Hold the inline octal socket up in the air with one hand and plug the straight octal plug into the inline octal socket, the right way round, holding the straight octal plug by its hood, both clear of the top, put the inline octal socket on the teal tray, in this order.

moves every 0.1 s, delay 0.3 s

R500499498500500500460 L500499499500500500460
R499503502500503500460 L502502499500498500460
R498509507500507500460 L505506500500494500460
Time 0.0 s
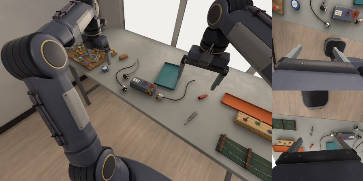C548 R555585334500600500412500548110e571539258 L455598386500600500588500452110e447541308

R495517513500512500500 L508512502500490500500
R493522517500516500500 L511516504500487500463
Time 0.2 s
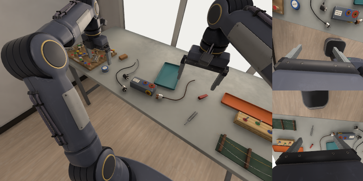C548 R555585334500600500412500548110e571539258 L455598387500600500588500452110e447541308

R492526520500518500461 L512518504500485500500
R492527520501519501500 L513520504500484500500
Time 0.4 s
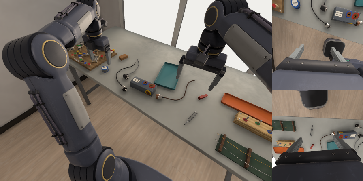C548 R555587336500600500414500552110e570540260 L456599387500600500590500455094e448541309

R492527521501520501500 L514521504500484500500
R492527521501520500500 L514520504500483500500
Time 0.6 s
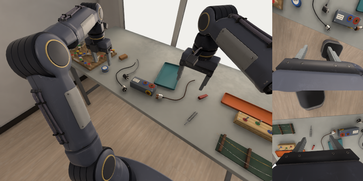C548 R553593340500600499423501563074e569541263 L458603388500600500594500466064e448541310

R492526521500519500500 L513520504500484500500
R492526520500519500500 L513520505500484500500
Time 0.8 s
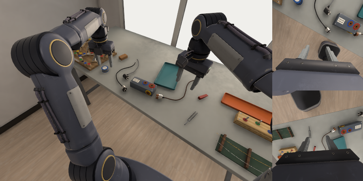C548 R552597344500600499429500571056e567543267 L460607389500600499597500474057e450542311

R493526521501519501500 L514520504500484500500
R492527521501520501500 L514520504500483500500
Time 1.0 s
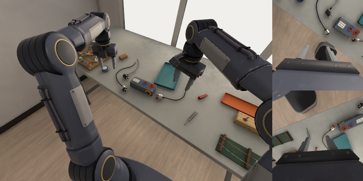C548 R549604350500600500443500582057e565545271 L464612390500600499599500489057e451543313

R492527521500520500500 L513520504500483500500
R491527521500520500500 L513521505500483500500
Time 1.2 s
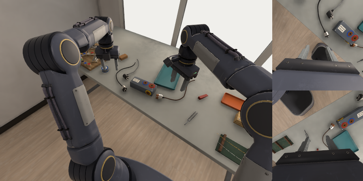C548 R548610354499600499455500589057e563548276 L466616391500600499600500500057e452543315

R492527522500519500500 L513521505500483500500
R492526521501519501500 L514521505500484500500
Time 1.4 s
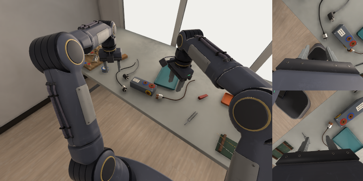C548 R546615358499600500468500595057e561551280 L469621392500600499599500512057e454544317

R493528520501519500500 L514523504500484500500
R492531521501520500500 L514527504500484500500
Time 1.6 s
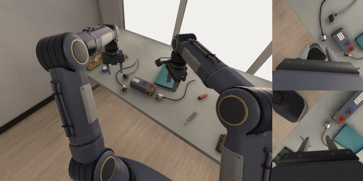C548 R544621363499600499482500598057e558556285 L472625394500600498597500524057e456546319

R492535520500518500500 L511531504500486500500
R494539516500515501500 L509534503500489499500
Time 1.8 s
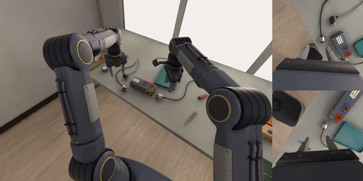C549 R543625367499600500491500600057e556561289 L474629394500600498595500532057e458547322

R497537510501510501500 L506530501501493500500
R499531504501505500500 L503524499501496500500
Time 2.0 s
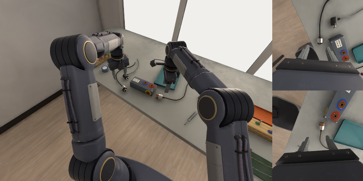C548 R541633372499600500509500600057e554566293 L477636396500600498589501545057e460549324

R500519500 L501514499
R500508499
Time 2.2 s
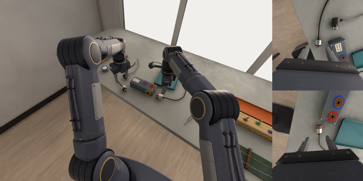C549 R540642375498600500518501598057e552572297 L479643397501600498586500552057e462551327

hold
hold
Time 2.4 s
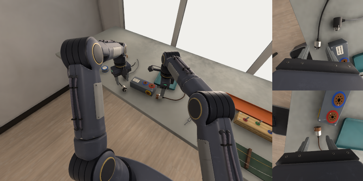C549 R540648376498600500521500598057e551575299 L479648397501600498584500554057e463552329

hold
hold
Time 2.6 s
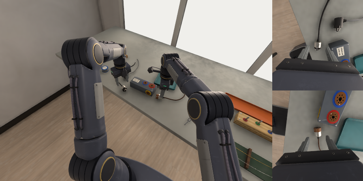C549 R540649376498600500521500598057e551576299 L479649397501600498584500554057e463553330

R501498498 L501498498
hold
L501498498
R500499498
hold
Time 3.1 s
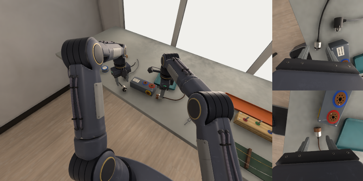C549 R540649376498600500521500598057e551576299 L479648397501600499585500553057e463553329

L500499499500500500493
R500506499 L500506499
R500517500 L500517499
R500526501 L501526499
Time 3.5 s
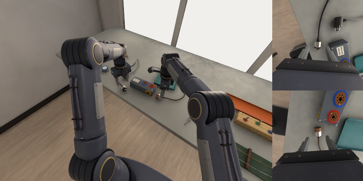C549 R540648376498600500521500598057e551576299 L479648396501600499585500553057e463553329

R500527500 L501527499
R500522499 L501523498500500500500
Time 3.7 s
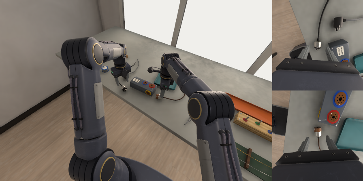C548 R540649376498600501521500598057e551576299 L479649397501600499585500553057e463553330

R500517499 L500516498
R500511499 L500510499
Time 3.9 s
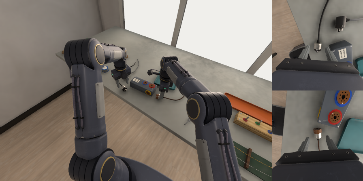C549 R539654377498600500521500598057e551578300 L479654397501600498585500553050e463555332

hold
hold
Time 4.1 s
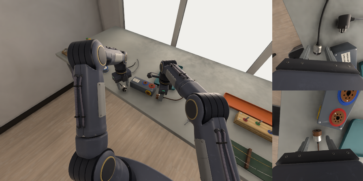C549 R539659377498600500521500598057e551580301 L479660396501600498585500553050e464557334

R501498498500501501460 L501498499500500500460
R501499498500500501460 L501498498500500500460
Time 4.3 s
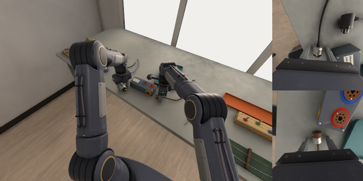C549 R539662377498600500521500598057e551581302 L479662396501600498585500553050e464558335

R501499499500500500460 L501499499500500500460
R500499499 L500499499
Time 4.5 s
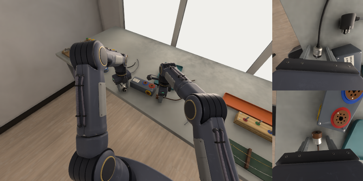C549 R539662377498600500521500598057e551581302 L479662396501600498585500553050e464558335

L500499499500500500465
R500499498500500500460
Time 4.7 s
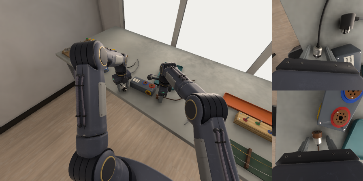C549 R539662377498600500521500598057e551581302 L479662396501600498585500553049e464558335

R500499499500500500467
hold
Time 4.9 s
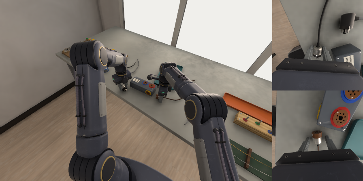C549 R539662377498600500521500598047e551581302 L479662397501600498585500553030e464558335

hold
R501499498
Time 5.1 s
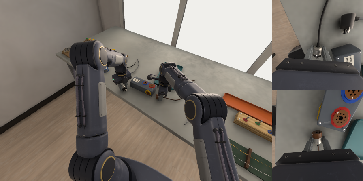C549 R539662377498600500521500598030e551581302 L479662396501600498585500553030e464558335

hold
hold
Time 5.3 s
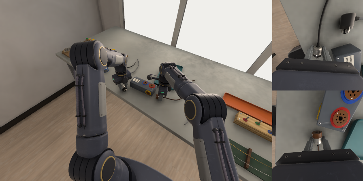C549 R539662377498600500521500598030e551582302 L479662396501600498585500553030e464558335

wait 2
R500486499 L500492499
R500472499 L500485499
R498456498500502502500 L500476499
R496450497499504504500 L501472498
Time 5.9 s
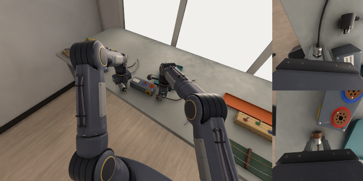C549 R539662377498600500521500598030e551581302 L479662396501600498585500553030e464558335

R491452496497508508500 L502468498500501499500
R487460495494511511500 L504465499500503498500
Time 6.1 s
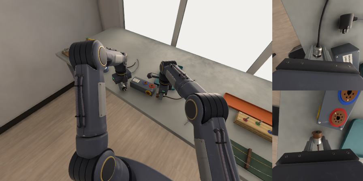C549 R539657377498600500521500598030e551579301 L479660396501600498585500553030e464557334

R486473494493513513500 L507465499500506496500
R485483494493513513500 L510467499501508495500
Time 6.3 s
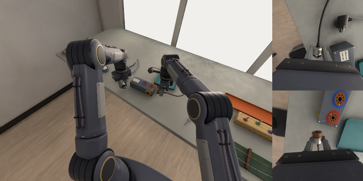C549 R539648376496600500524501597030e552576299 L479654396501600498585500553030e464555332

R485490494494514514500 L511472498501509494500
R484493494494514514500 L513478498501510493500
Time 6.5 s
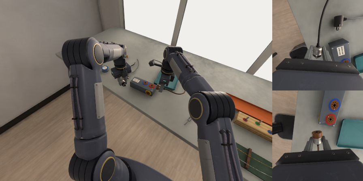C548 R536639376488599497531507595030e553577300 L480648396503600498585499552030e463553329

R485494494494514514500 L513483498500510493500
R485495495494513513500 L513487498500510493500
